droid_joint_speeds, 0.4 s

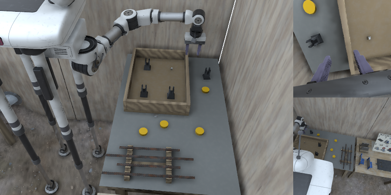R joints -68 97 86 74 83 96 81, 766 307 158, -1 -1 -100, -100 -4 1, 54. Torso joints 613. Base. Camera 596 -930 1070, -5 68 -73, 100 8 1

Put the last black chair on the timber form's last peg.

[0.66, -0.04, 0.11, -0.89, 0.08, -0.04, 0.13, 0.51, 0.000, 0.000, 0.000, 0.000]
